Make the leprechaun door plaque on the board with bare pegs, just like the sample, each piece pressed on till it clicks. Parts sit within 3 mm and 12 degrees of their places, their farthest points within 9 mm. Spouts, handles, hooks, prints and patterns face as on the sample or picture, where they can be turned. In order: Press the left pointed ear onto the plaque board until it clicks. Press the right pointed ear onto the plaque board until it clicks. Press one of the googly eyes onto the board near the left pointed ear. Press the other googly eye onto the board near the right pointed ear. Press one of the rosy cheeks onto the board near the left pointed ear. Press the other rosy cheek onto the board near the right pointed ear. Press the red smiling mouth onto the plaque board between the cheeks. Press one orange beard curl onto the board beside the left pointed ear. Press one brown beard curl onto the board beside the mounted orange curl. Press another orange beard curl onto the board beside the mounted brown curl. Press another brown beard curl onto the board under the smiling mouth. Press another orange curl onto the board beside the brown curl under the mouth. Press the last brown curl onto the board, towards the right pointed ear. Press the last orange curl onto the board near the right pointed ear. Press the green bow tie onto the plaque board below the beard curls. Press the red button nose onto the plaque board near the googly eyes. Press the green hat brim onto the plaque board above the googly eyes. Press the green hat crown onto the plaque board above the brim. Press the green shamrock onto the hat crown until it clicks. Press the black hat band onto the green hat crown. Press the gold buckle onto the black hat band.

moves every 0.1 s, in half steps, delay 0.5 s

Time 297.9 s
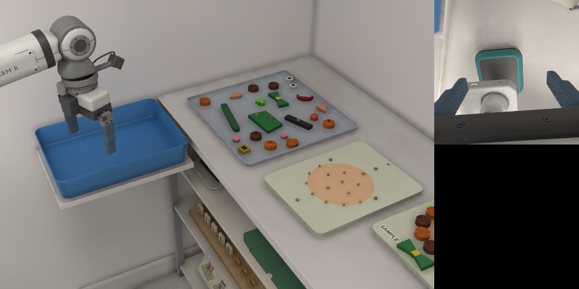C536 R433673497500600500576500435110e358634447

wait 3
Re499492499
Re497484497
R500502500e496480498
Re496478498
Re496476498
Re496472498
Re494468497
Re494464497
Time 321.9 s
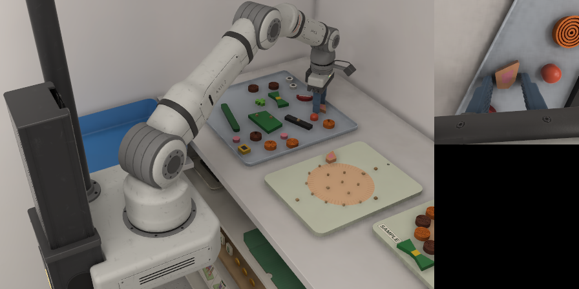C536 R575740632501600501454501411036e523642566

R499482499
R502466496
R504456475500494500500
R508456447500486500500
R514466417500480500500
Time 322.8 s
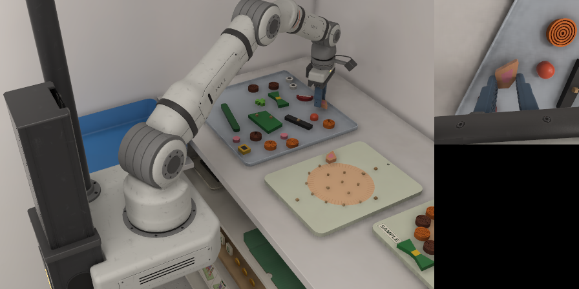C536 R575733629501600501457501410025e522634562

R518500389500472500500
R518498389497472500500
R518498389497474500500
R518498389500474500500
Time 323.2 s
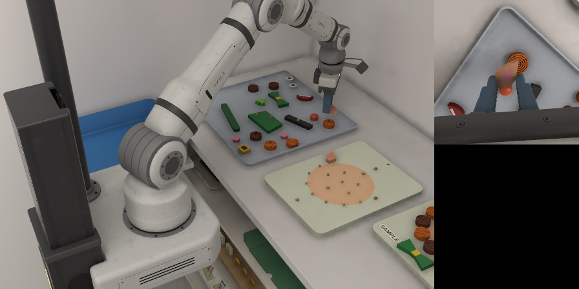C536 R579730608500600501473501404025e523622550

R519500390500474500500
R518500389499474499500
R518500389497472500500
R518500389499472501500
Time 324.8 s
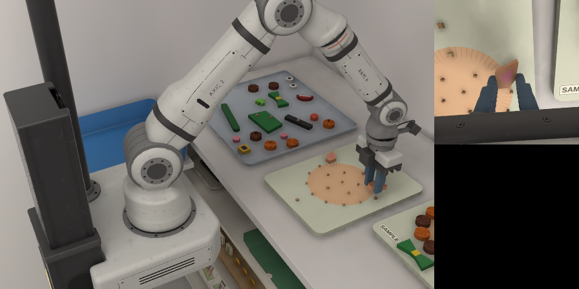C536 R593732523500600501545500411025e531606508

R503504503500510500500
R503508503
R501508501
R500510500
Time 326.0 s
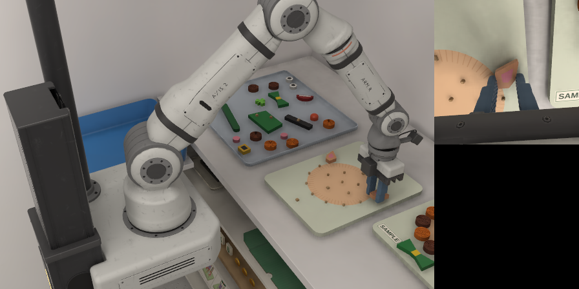C536 R594737522500600500543500410025e534609508

R501522501
R501510501
R501500501
R501498501
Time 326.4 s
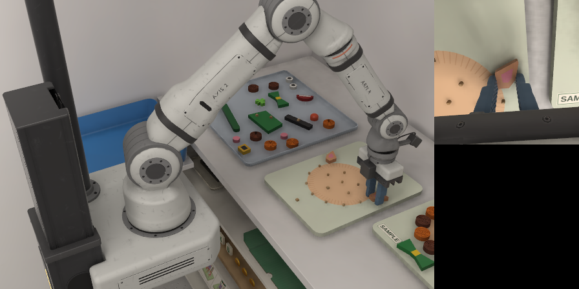C536 R594738522501600501543500410025e535610508

hold
hold
R501496501500500500510
R501496501500500500508
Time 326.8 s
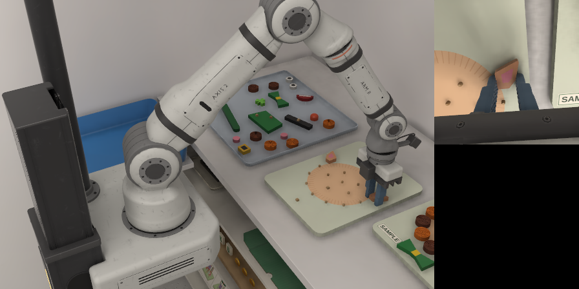C536 R594739522501600500543500410024e535610508

hold
hold
hold
hold
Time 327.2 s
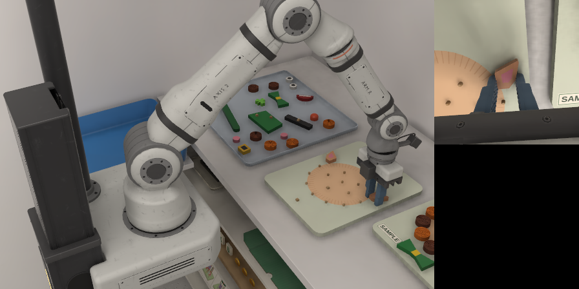C536 R594739522500600500543500410024e535610508

R499492499
R499474499
R497464514
R490466542501498499500
R483476573503498497504
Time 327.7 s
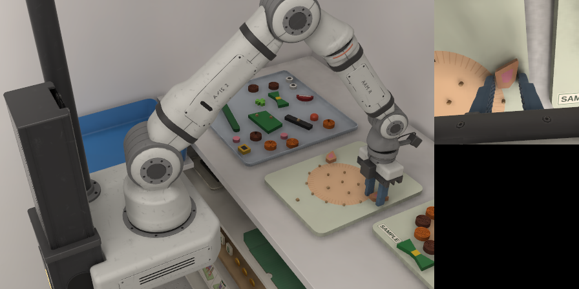C536 R594738522500600500543500410032e535609509

R478486594502498496500
R474494605500496497500
R473498609500496497500
R474498608503496497500
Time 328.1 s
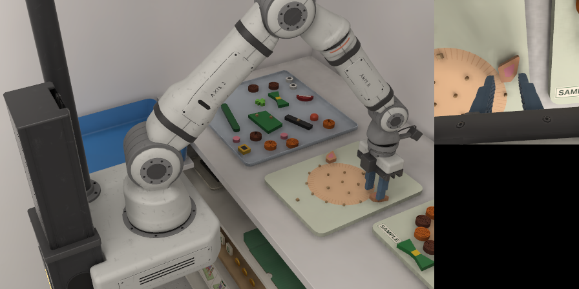C536 R593733524501600500543500410032e532607508

R474498608
R474500608503498497500
R474502608502496496500
R474500608502496496500
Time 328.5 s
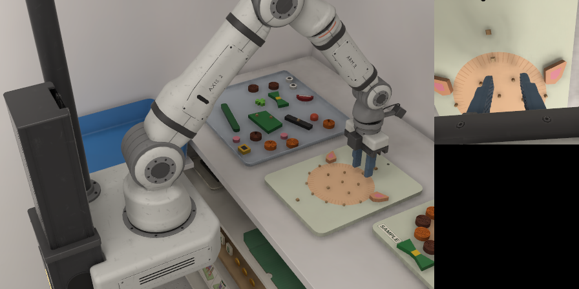C536 R588730546503600501545499411036e526605520

R474498608503496497500
R474500608503498497500
R474500608503498497500
R473500606503496497500
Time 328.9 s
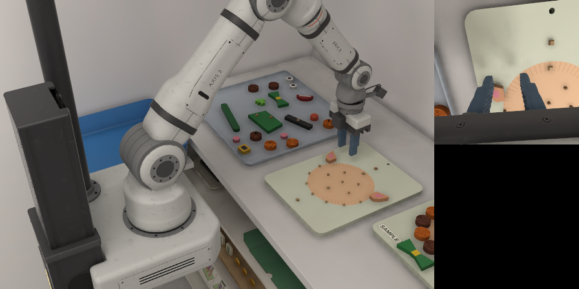C536 R582730569506600502547499412036e523608531

R474500608503496497500
R474500608503496497500
R474500608
R474500608501496499500
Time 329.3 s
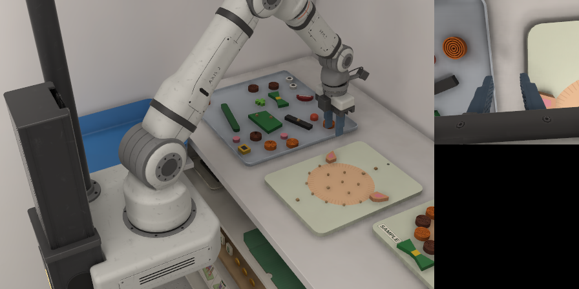C536 R577730591508600504549499413036e520612542

R474500608
R474500608
R474500608501496501500
R474500608
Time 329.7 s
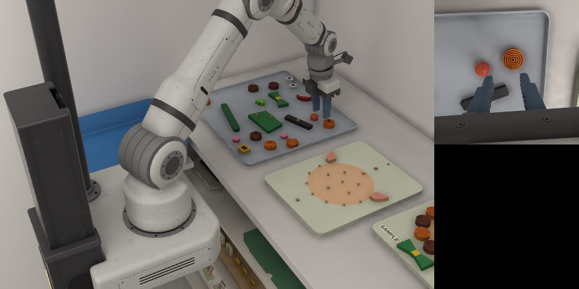C536 R572730611509599505551500414036e517617550

R474500608500496500500
R476502604
R478504594501496499500
R483504576
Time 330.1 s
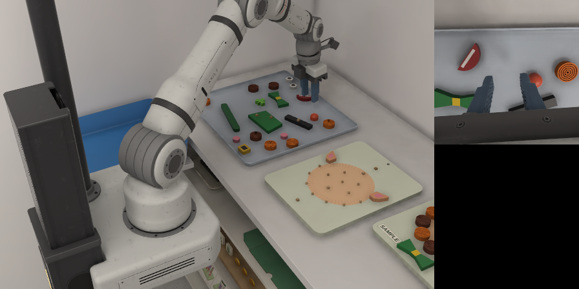C536 R566730637509599505553500415036e514630565

R489504553
R493506531
R498504513
hold
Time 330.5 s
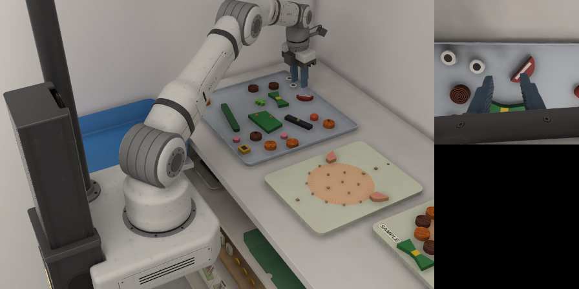C536 R560730658509599505555499417036e511648576

R500498500
hold
R500508500
R499526499500502500500
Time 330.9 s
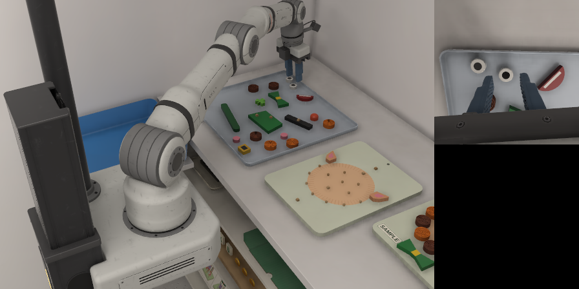C536 R559732665509599506556500417036e511660580

R499538499500504500500
R499534499
R500522500
R499512499
R500508500
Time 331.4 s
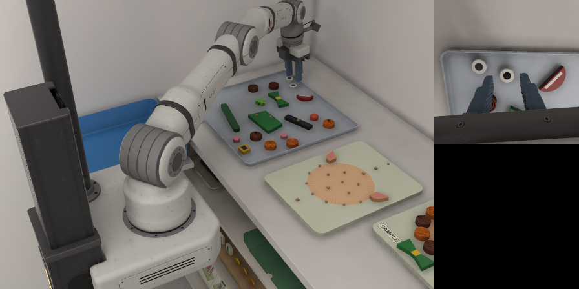C536 R558732665509599506555500417036e511661581

R500502500
R500500500500500500464
hold
hold
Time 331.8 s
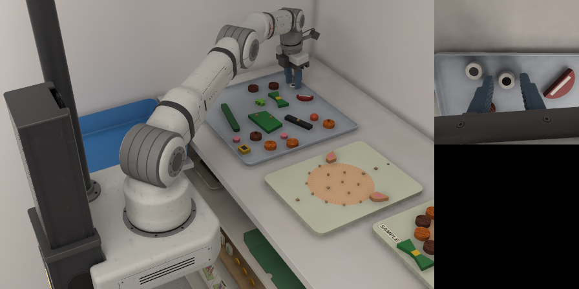C536 R558738665509599506554500416036e511663581

hold
hold
hold
R500496500
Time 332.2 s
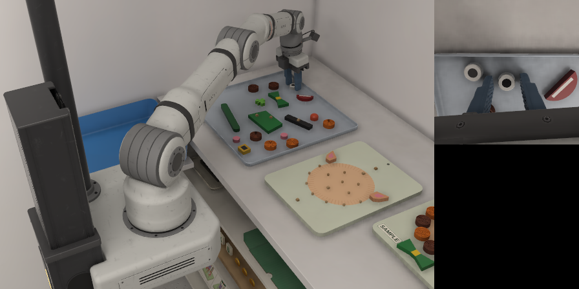C536 R558739665509599506554500416036e511664581

R500482500
R502466496
R504456475
R508458449
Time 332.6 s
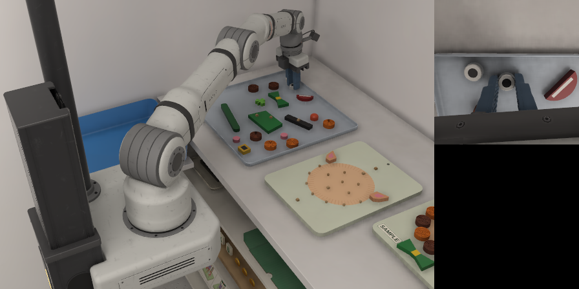C536 R558739665509599506554500416022e511664581

R513466423
R517480403
R517490395
R517496392
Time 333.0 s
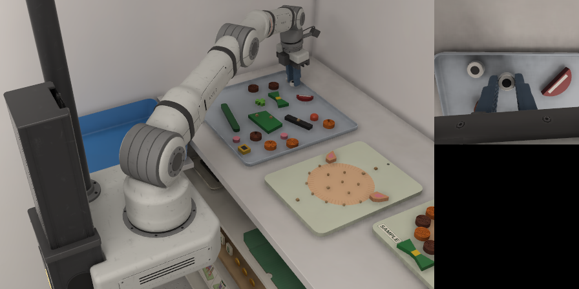C536 R559734664509599506554500416022e511657580

R517500392
R519500393
R519500393
R519500393
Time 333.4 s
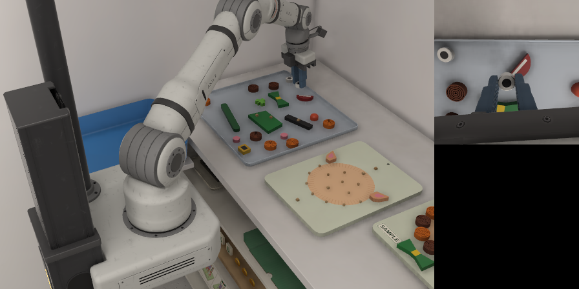C536 R562729645509599507554500416022e512634569

R517500395
R519498396
R519498396
R519500393
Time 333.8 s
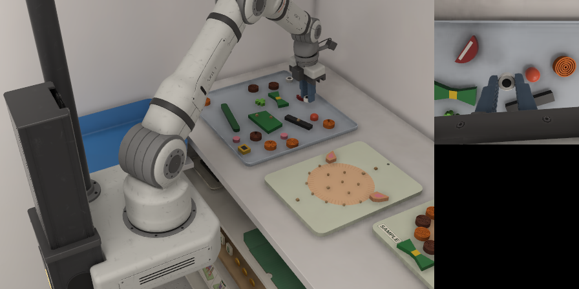C536 R566729623509599507554500416022e514621558

R519500393499498501500
R519500396
R519500396500500500500
R517500395
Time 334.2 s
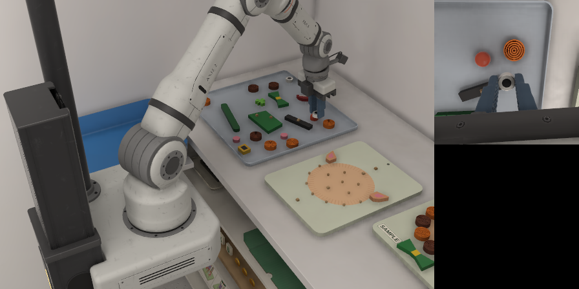C536 R570729601509599506554500416022e516612546

R519500393
R519500396
R517506406
R515508419
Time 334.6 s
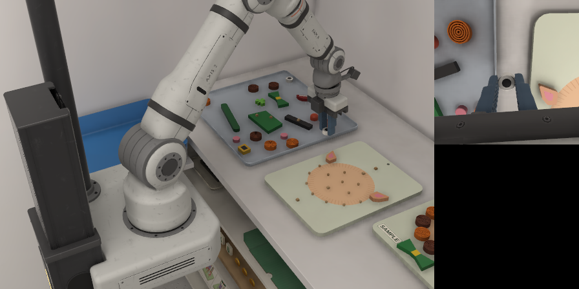C536 R574730579509599506555501416022e518606535

R511512441
R507514461
R502510482
R500504494
